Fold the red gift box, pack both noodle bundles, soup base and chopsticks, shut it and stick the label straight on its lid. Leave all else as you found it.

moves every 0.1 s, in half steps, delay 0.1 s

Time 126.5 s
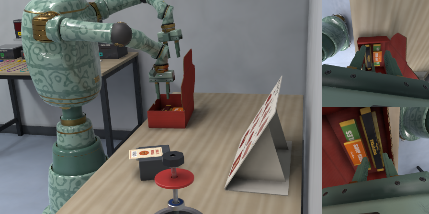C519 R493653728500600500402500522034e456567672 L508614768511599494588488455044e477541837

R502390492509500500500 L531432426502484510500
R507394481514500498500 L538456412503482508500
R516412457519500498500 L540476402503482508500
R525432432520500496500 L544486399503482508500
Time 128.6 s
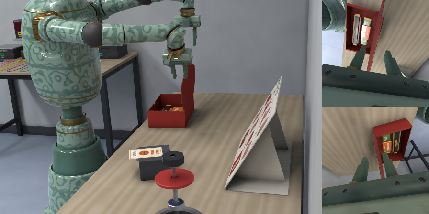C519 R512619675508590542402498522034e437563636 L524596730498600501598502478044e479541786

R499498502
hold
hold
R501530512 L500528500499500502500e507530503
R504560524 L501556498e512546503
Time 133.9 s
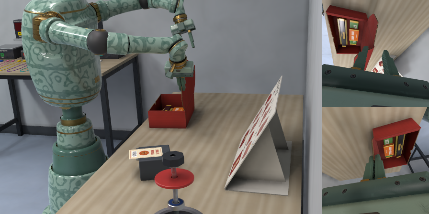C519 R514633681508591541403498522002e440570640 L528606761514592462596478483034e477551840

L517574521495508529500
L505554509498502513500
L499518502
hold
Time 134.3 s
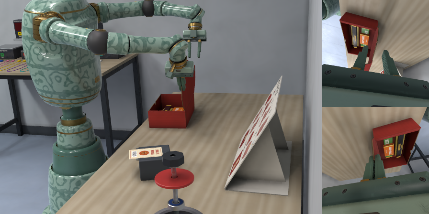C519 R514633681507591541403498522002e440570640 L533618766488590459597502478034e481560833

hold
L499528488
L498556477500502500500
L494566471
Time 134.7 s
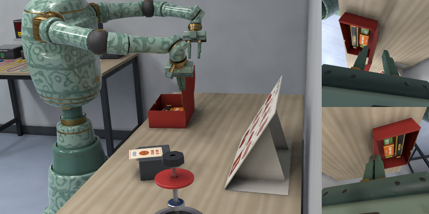C519 R514633681508591541403498522002e440570640 L532620766489591459598502478034e481562832

L494556475501500498484
L494534484
hold
hold
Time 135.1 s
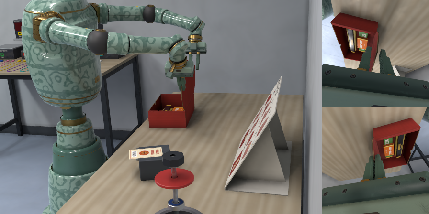C519 R514633681508591541403498522002e440570640 L531632761489591459597502478018e482568828

L500498500500500500482
hold
R497500501500504500500 L498500499500496500500
R491500505500524500500 L488500501501476498500e493484528
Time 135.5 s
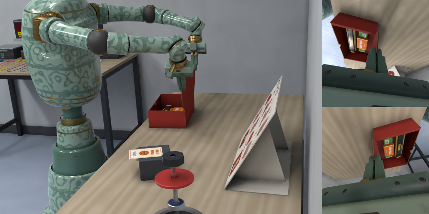C519 R514633681508591541403498522002e440570640 L531632761489591459597502478002e482568828

R483500507501548498500 L479500501499454497500e484474552
R477500511501558498500 L473500501499444497500
R478500514500558500500e471470468 L472500498499442497500
R479500517502558501500e483466481 L476500495499442497500
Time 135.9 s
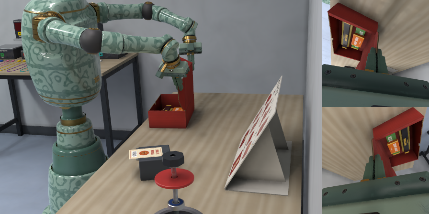C519 R511633682521591537413500549002e434567634 L528632761502591458600500505002e480564836

R481500517502558501500 L477500492499442497500
R482502520502558501500 L478500490500442500500
R483502521502558501500 L477500487500440500500
R487502523502558501500 L480500486499442497500
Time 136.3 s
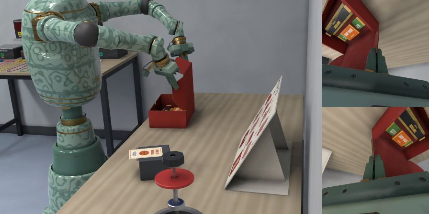C519 R507633686536590524441502581002e432561631 L523632760521590462588500547002e478557840

R489502523502558501500 L481500484499442497500
R491502524504556502500 L484500482498442499500
R493504523504556502500 L487500481498442499500
R495504524504558502500 L488500479499442497500
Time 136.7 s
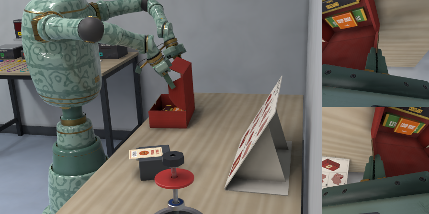C519 R504633690544589507480502598002e436558635 L518632756536589474560500580002e480553835

R495506524504556497500 L488502479499444497500
R487512523502548486500 L481508484496452485500
R475522519498536472500 L472518493491464472500
R464532514495520460500 L461528503489480457500
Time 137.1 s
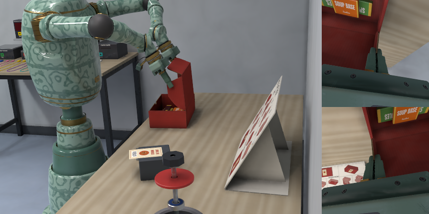C519 R503634695549586489520501598002e443557643 L515633752549587489523500597002e483553824

R458542509491506449500e498582504 L458536509489494448500e503588495
R460548505490502447500e481628498 L460544510489500444500e489636510
R464550505488502446500e460658501 L463548509489498444500e470664517
R470554503489502444500e441662507 L468550507489498444500e448668515
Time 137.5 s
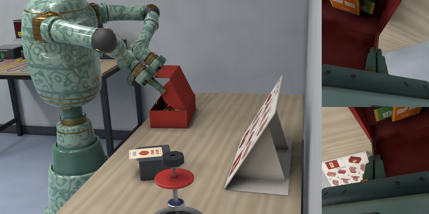C519 R495641699576562481527497596002e443574645 L506640753577563485516503599002e483571823

R473556501487502443500e431648518 L472552507490498442500e432654512
R477560498487504443500e429630533 L479556508490500442500e425634504
R481556498487504447500e433610539 L483552507490500447500e424612497
R488534497e453566524 L488530507494498471500e449566500
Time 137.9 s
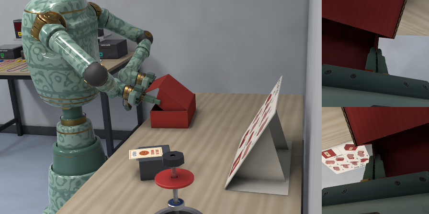C519 R489652700594524477525494597002e430605649 L501651754595524481518506598002e470603825

R495506496498502499500e476520500 L496502505499498497500e481518511
R506476492505504527500e490484471 L510472502505498527500e509476528
R513456491510504545500e500464458 L518454500508498544500e528450535
R520448490511502552500e513450458 L525446499511496552500e537436529
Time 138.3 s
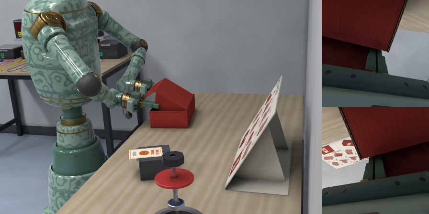C519 R488654701595519477525494597002e424611649 L500653755596520481518505598002e465609827

R523450489511502552500e522446468 L528448498510496549500e535436519
R518464491508500535500 L521462499506498534500
R509480495503500517512 L511478501504498515512
R499490497 L501488503
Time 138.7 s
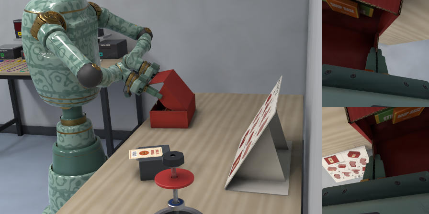C519 R492644699583553480526496596002e427600642 L504643754583553484517504598002e472596832

R488490501 L489488504500498500500
R465476508500502500500 L466476506
R444462511e484516497 L443462513
R433458497e475510484 L439460531
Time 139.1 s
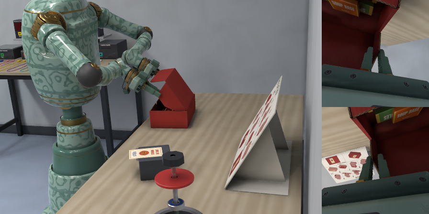C519 R489641700581555479527496596014e426601641 L501640754582555485516504599014e472596833

R438464477497498501500e468498469 L453458544
R463482467481484511500e480468459 L476438528505502503500e498484523
R486498464467468522500e495440455 L493420506513506506500e516472499
R497506463460460528500e499428455 L503434484529518514500
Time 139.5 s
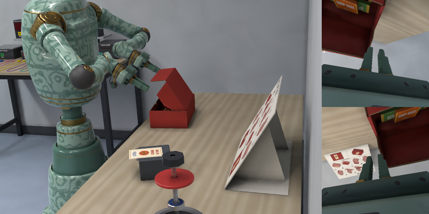C519 R477634697580556481522502597014e421600636 L491629761582555484517503599014e469597839

R497506463460456528500e494428457 L507460470546532524500
R498504466461454526500e488430461 L509480462552540529500
R498504466464454525510e481436465 L508490460551544529540
R497504465465452523500e476440466 L507498457545546530540
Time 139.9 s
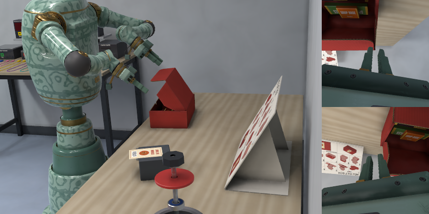C519 R477636689573567487488531594014e420585627 L492620756570571487538479590014e477586832

R496506467466450521500e474444470 L507502457543548531540
R497504465466446519500 L508500455538552531540
R497504465468446520500 L508502455536554532540e511492454
R496504467469446519500 L507502457531556532520
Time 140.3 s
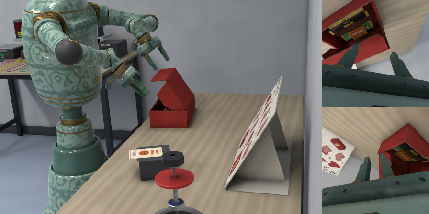C519 R476637682565576495450548572024e414573620 L494620746548587491572466561090e481579822

R498504468470444517500 L507502457527558533500
R497504465473442514500 L507500457522560533500
R498502468477446511500 L505498456519562534500
R498500481486464507500 L505498456515562534500e500504436
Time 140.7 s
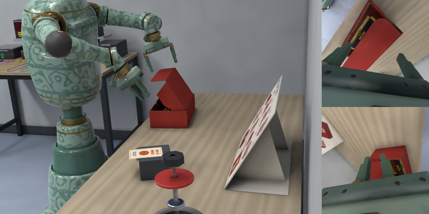C519 R476638674556583503421551535024e407565616 L496620737522597496596479518110e483578811

R498500495494486504500 L506498459511558532500e495506436
L505500476507536519500
hold
L499500502498502499500
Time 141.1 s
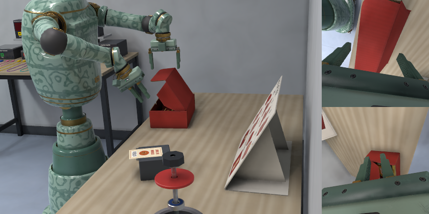C519 R476638671552585506415550519024e405563616 L497620729500600501598501479110e482578799

hold
hold
hold
hold
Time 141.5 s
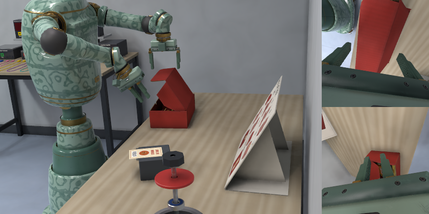C519 R475638672552585506415550519024e405563616 L497620729500600500598500478110e482579799

R498500499
hold
hold
hold
L496526500
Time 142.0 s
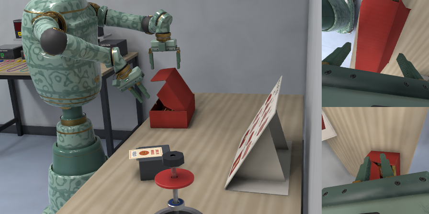C519 R475638671552585506415550519024e405563615 L497620729500600500598500478110e482579799

L494554499500498500500
L495568497
L494564499502498501500
L474550503504498511500
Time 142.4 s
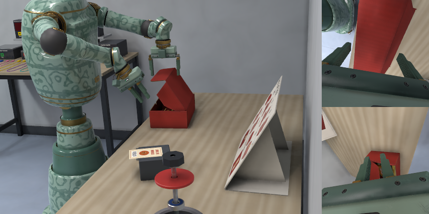C519 R475638671552585506415550519024e405563615 L496629729500600500598500479110e481585799

L458534509504500520500
L470524508502500519500
L489520504501500512480
L503518499499500493500
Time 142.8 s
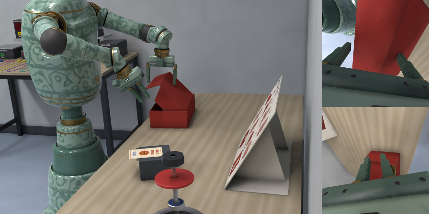C519 R475638671552585506416550519024e405563615 L491638730490599502597511480110e479589799

L508518497496500471482e489530515
L511520501491500458500
L509518500491500454490
L512518499491500449500
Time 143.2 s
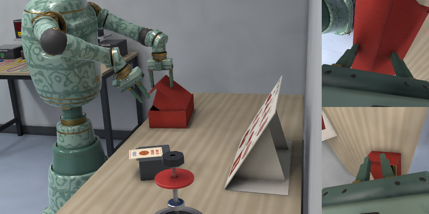C519 R475638671552585506415550519024e405563615 L492642729506600499598494480077e477595801

L510516498491500449490
L504520500491500454500
L497526501491502458495
L489536504
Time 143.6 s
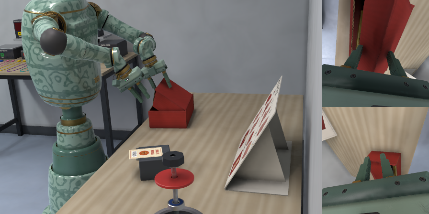C519 R475638671552585506416550519024e405563615 L494646729540591492589459482058e474601806

L482542505501500498497
L484538506507500523500
L486528507510500540500
L485520504510500549500
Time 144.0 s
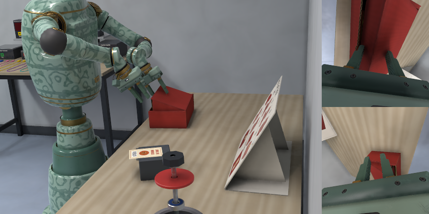C519 R475638671552585506416550519024e405563615 L491653730544589491587455481051e471606807

L482518505511498552509
L480520504510500549500
L480524504508500539515
L486522502504500524500
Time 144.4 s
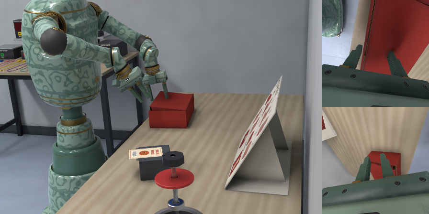C519 R475638671552585506416550519024e405563615 L487657731511599498597489480061e472603804

L493518501
L497512501
L497514501
hold
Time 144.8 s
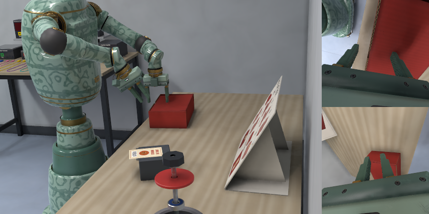C519 R475638672552585506416550519024e405563615 L486660731502600499598498479076e472604802

hold
R520500523502486477500 L497472501
R538500547505472452500 L497432501
R541500559504468440500 L500402500
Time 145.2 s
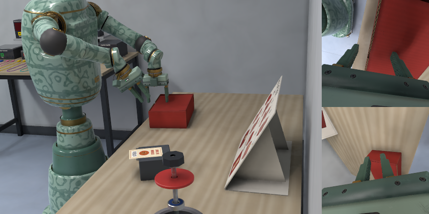C519 R477638673557582509418555516024e405565615 L485658731502600500598498479076e472603803

R540498561501470436500 L498398499
R538496560500472436500e503574517 L500398500
R536496559498476435500e507578523 L501402507501498503500
R534496558496480434500 L502418538500486500500
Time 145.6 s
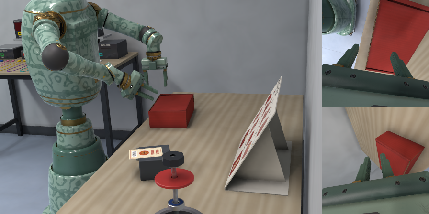C519 R486639686583550525448585502024e404578617 L485638731501600500598499479076e479590803

R532496555495484436500 L501432572500476500500
R517496539497490459500 L499440590500472500500
R503496517499496484500 L500442593500470500500e500452589
L500444593502470501500e493454590
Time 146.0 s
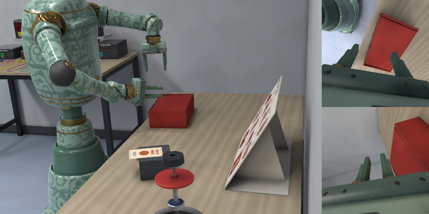C519 R492638696592515535485599495024e407594624 L486623743500600500600500493076e483578815

R498500499 L498444592502470501500e487450589
L500444593500468500500e479448590
L500442593500468500500e472450586
L500444593502470501500
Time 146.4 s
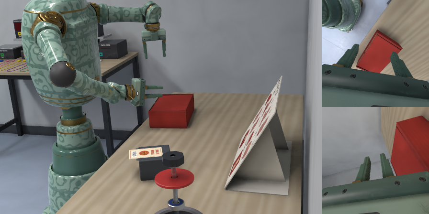C519 R492638697593514535487599495024e407594624 L486611762501600499599500516076e480568834

L500442593502470501500
L500442593502470501500
L500444593500470500500
L500444593500470500500
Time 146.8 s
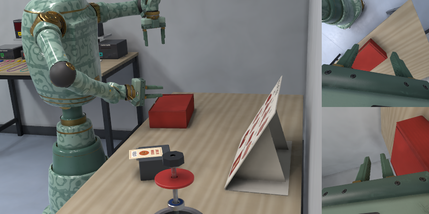C519 R492638697593514535487599495024e407594624 L486599782500600500593500537076e471558852

L499448586502472501500
L498466555502482501500
L499486521
hold
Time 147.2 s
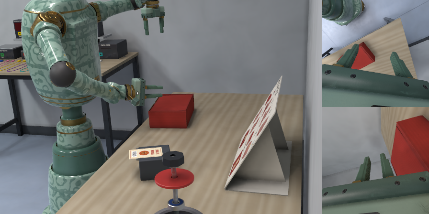C519 R492638697593514535487599495024e407594624 L486590798500600499585501553076e461553864

hold
hold
B501495498
B502486494
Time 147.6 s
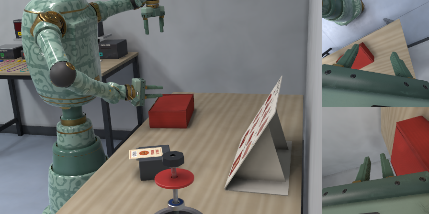C519 R492638697593514535487599495024e407594624 L486590799500600500585500553076e460553864

B504475489
B506466484
B507457480
B508450476
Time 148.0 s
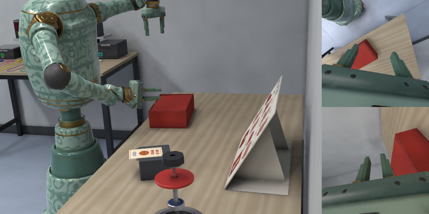C519 R490638684594514532487599495024e402594614 L487590786500600500586500551076e463553852

B508444474
B509440472
B509437471
B510435470
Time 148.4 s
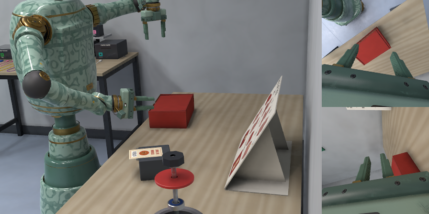C519 R482638652596514525486599496024e390594589 L488590754500600500590500544076e469553822

B510436470
B509438471
B508442473
B508448476
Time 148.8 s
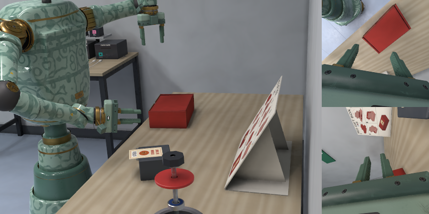C519 R471638616598514517486599498024e373594562 L485590717500600500593500536076e472553786

B507455479
B506463482
B505472486
B503482491
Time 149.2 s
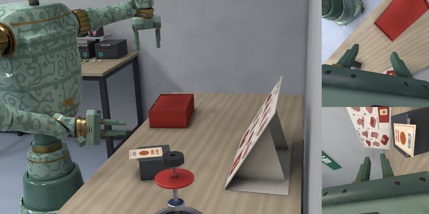C519 R460638590598514510486599499024e359594542 L481590690500600500595500530076e472552761

B501492497
hold
hold
hold
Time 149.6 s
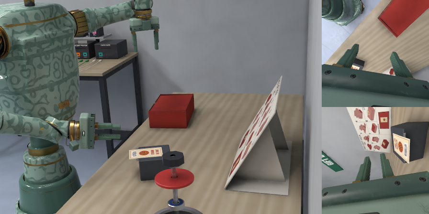C519 R457638585599514509486599499024e355594538 L479589684500600500596500529076e472552754

hold
R497528505500500496500
R497558512502502492500
R498570514502502492500
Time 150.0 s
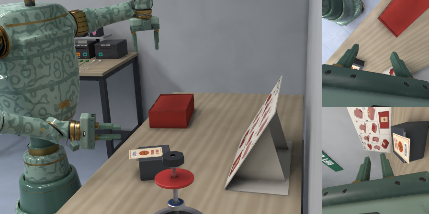C519 R457640585599513509487599498024e356596539 L479589684500600500596500529076e472552754

R498570513500502491500
R500570513e521544534
R508566515e527536533
R534542512e537526529
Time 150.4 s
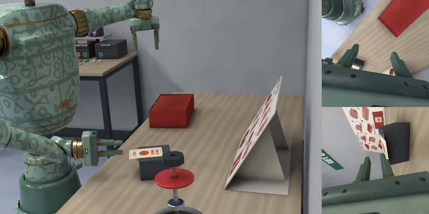C519 R457655588599507508493600499024e359607546 L480589684500600500596500529076e472552754

R554520508502500501492e543516525
R543504503
R517500501
hold
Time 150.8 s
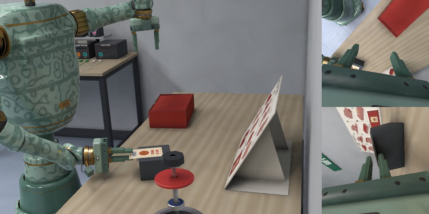C519 R466661590599507508493600500016e367611551 L480590684500600500596500529076e472552754

hold
hold
R500500500500502500484
hold
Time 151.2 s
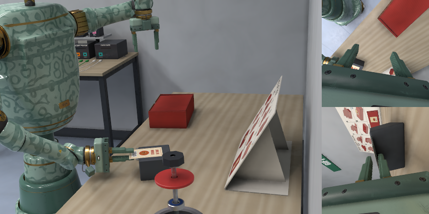C519 R466661590599507508493600500016e367611551 L480590684500600500596500529076e472552754

R500500500500500500500
hold
hold
hold
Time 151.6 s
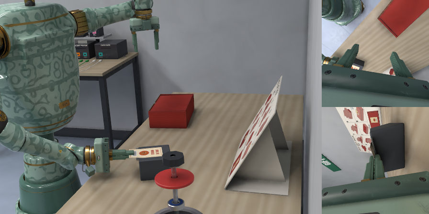C519 R466661590599507507493600499000e367611552 L480590684500600500596500529076e472552754

R500498500
R496486500
R491466500
R480434499498500504500
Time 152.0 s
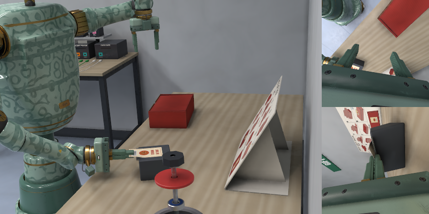C519 R466660590599507507493600500000e366610551 L480590684500600500596500529076e472552754

R474414499499500506500e469450454
R479438501500498504500
R491476500
R500496500500500500500
